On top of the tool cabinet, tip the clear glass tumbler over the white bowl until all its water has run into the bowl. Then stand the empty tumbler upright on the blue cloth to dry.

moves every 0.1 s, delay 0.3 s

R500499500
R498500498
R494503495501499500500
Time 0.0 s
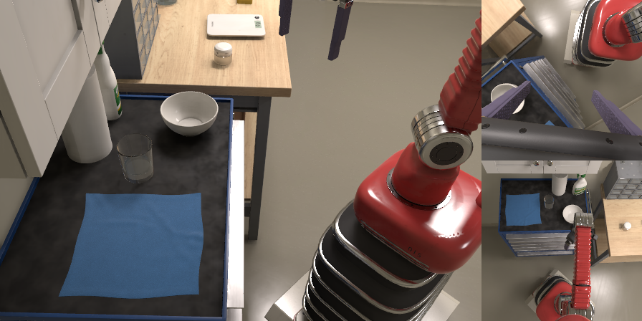C544 R542627473501600500570500429128

R487507491504497499500
R479511486507493499500
R473515482510490498500
R470517480512488498500
R468518479513487498500
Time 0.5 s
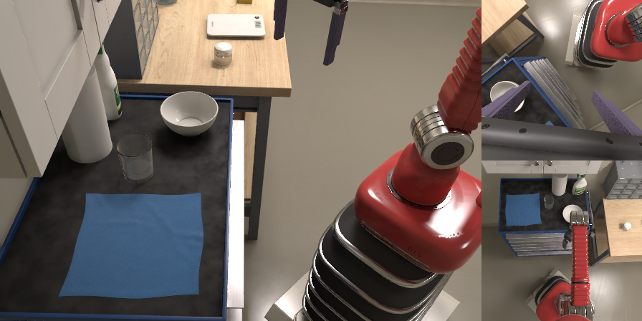C544 R538629470501600504572502431128

R467518479513487498500
R467518479513487498500
R467517480513487499500
R467517480513487499500
R466518480514487498500
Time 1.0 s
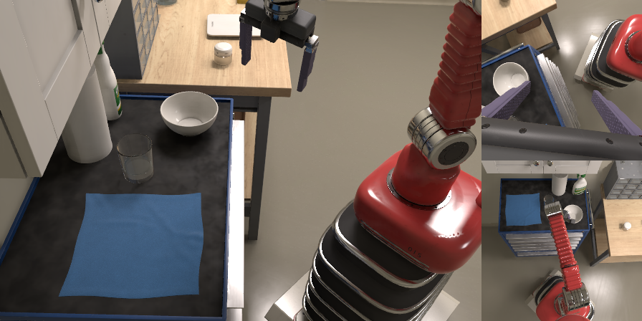C544 R522639459502596527586512451128

R466518479514487498500
R466518479513487498500
R466517480513487498500
R466518481514487498500
R466518480514487499500
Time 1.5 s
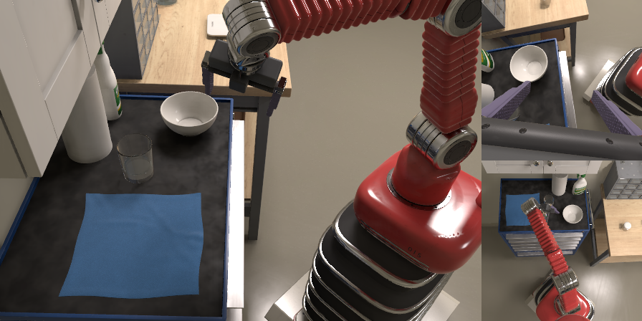C544 R504649448496586551596518477128

R465518480513486499500
R465518481513486498500
R465518482514487498500
R464519482514487499500
R464519482514486499500
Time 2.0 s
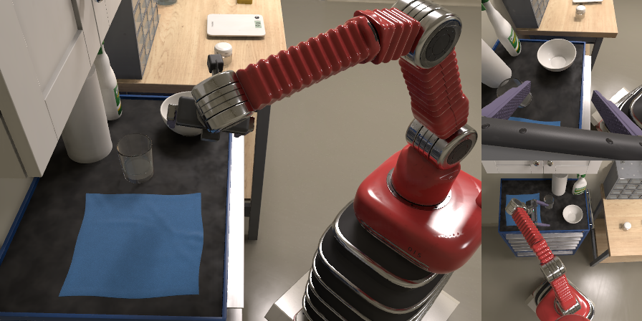C544 R486659437484572568598516506128

R464520483514486498500
R464521485514487498500
R466522489513488499500
R469521494511488499500
R477517499507491499500
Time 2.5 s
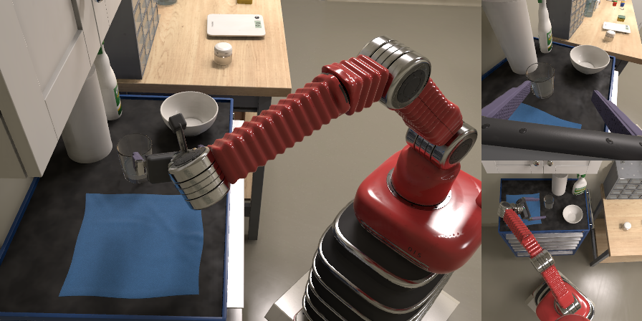C544 R467670427469553579594507532128

R486512504504496500500
R493506504
hold
R500499501
hold
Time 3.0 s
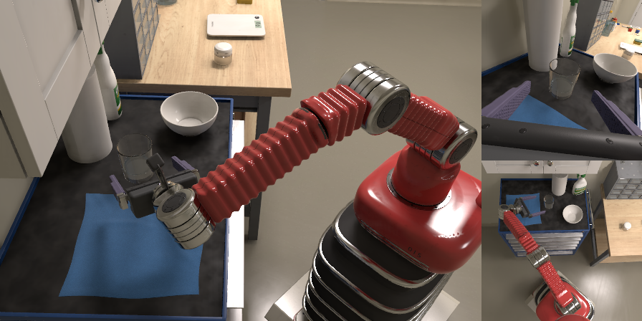C544 R454680425459542581589500546128

hold
hold
hold
R501498501
R501497501
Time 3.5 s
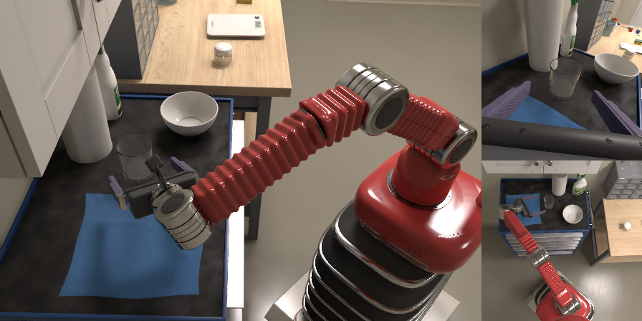C544 R454680425458542581589500546128

hold
hold
R500499501
R499499506500499500500
R497500512
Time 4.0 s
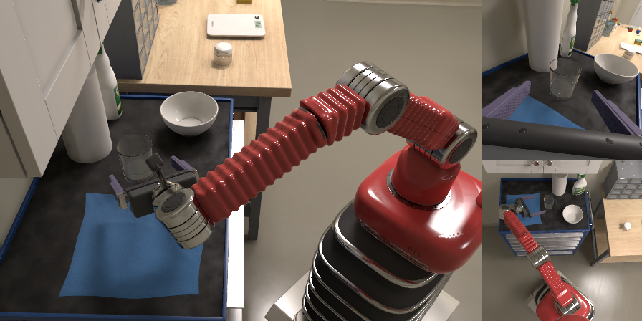C544 R454679426458542581589500546128

R492504522
R488508529
R486511533
R486512531500500500481
R487512527
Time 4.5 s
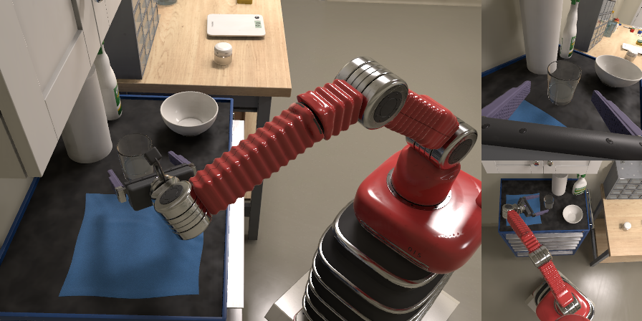C544 R451681432458542580589500546128

R489510521500500500460
R493507515500500500460
R496503509500500500460
R498500504500500500460
R500499501500500500460
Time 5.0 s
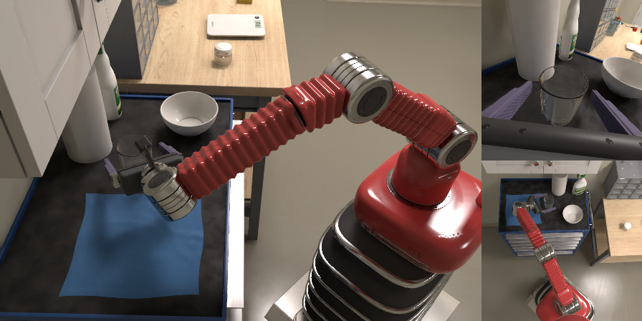C544 R445688446458542580589500546118

R501499500500500500460
R501498500500500500460
R500499500500500500460
R500499500500500500490
R500499500500500500490
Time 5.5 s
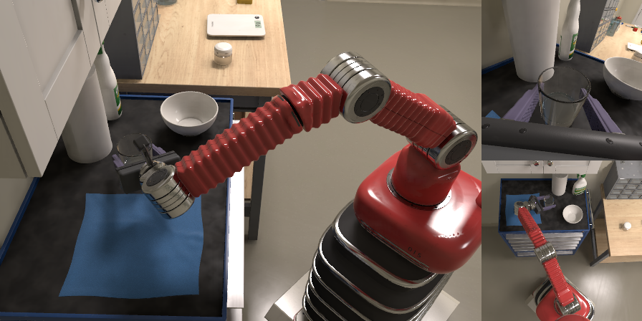C544 R444688448458542580589500546077

R500499500500500500490
hold
hold
R501496500
R501491501
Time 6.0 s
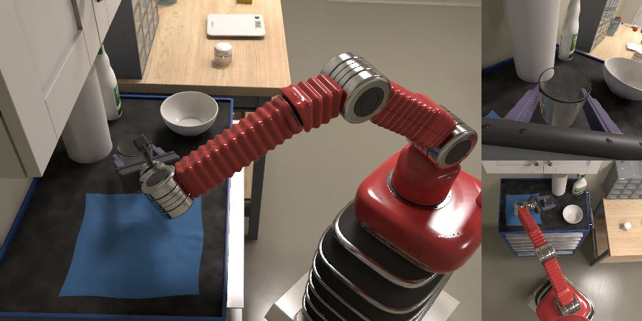C544 R444688448458542580589500546077

R501482502
R501474503500498501500
R502465507499494501500
R504460513498491502500
R506466517495493507500
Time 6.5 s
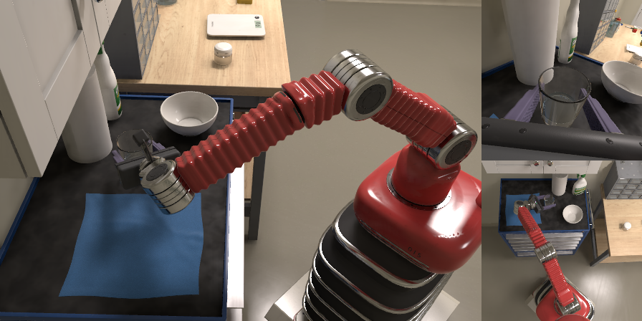C544 R444684448458542580589500546077

R508475519492496512500
R508482521490498514500
R509485522490499514500
R509489523489500513500
R509492523488499512500
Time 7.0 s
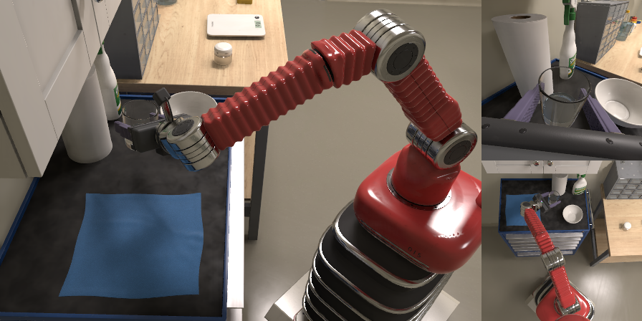C544 R446668456444542571582515555077

R509494524488499512500
R510496523488499511500
R510498520490500509500
R508498518492500507500
R506499514495500504500
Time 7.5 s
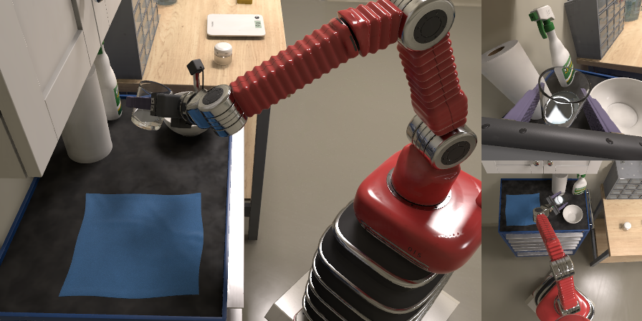C544 R451665468433542561574545550077

R505498510
R502498505499501500500
R501498502
hold
hold
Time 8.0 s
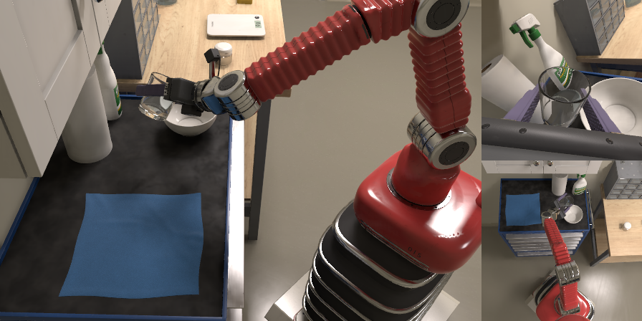C544 R454665476429542556569556545077

R500498500498501502500
R499498501496502504500
R499498501493504506500
R499498502490506508500
R499498503488507510500
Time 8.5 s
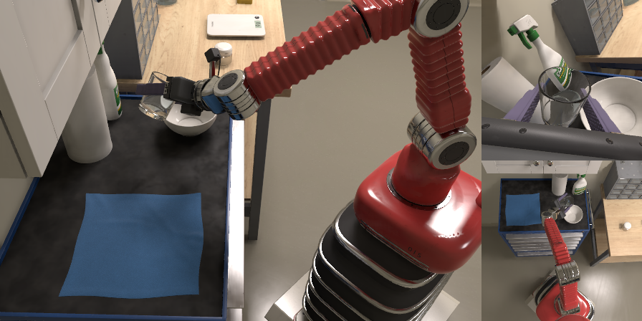C544 R454665476429542556569559542077

R499498503487507510500
R499498503488507510500
R500498503488507510500
R500499503489507509500
R500498503490506508500
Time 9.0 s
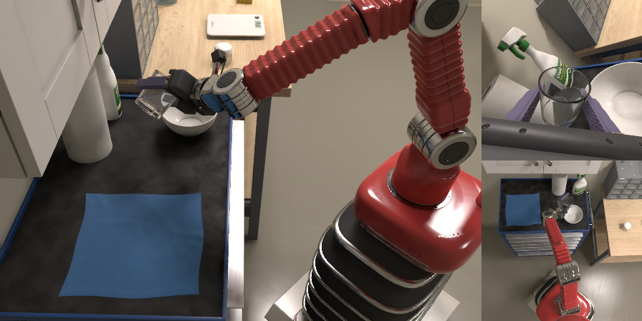C544 R453665477429543556562575521077

R501498504491505507500
R502498504491505507500
R501498504491505507500
R501498504491506507500
R502498504491506508500
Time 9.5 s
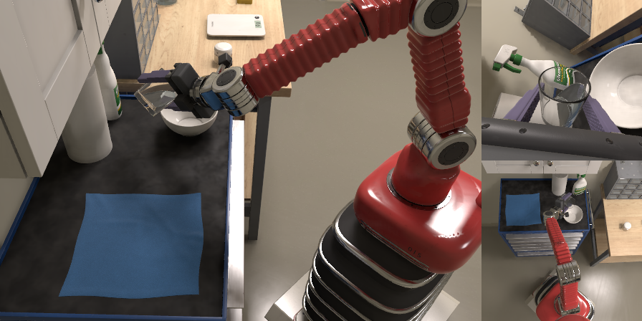C544 R453665479429543556551586499077

R502498504491505508500
R502498504491505507500
R503498504491505507500
R503498504492505507500
R503498504492505507500
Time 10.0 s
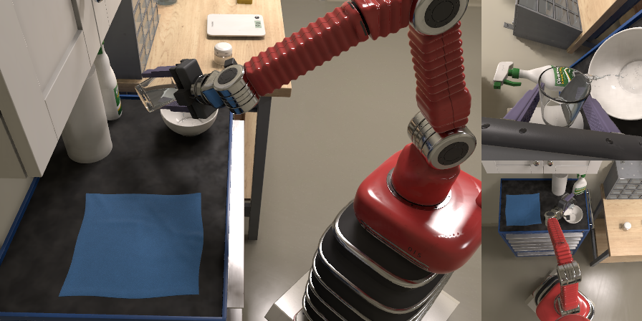C544 R454665481429542556538590480077

R502499504491505507500
R503499505491506508500
R504499505490506508500
R504498505490506508500
R504498505489506509500
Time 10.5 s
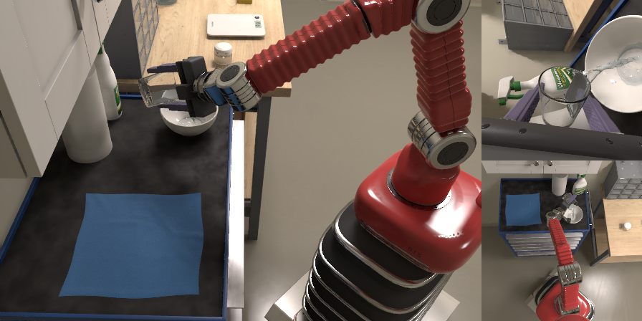C544 R455665483429542556523589462077

R504498506488507510500
R505498506488507510500
R505498505488507509500
R504499503491505507500
R503499502494503504500
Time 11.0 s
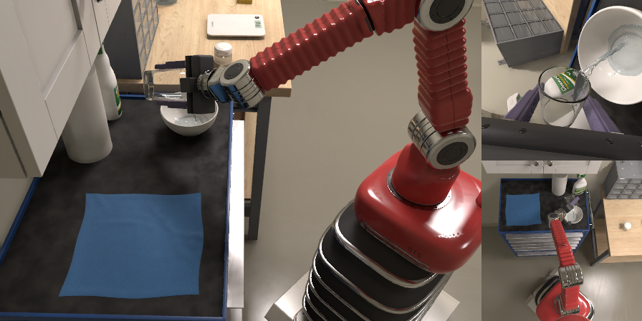C544 R457665486429542556503582443077

R502499502498502502500
R501498501499501501500
hold
hold
hold
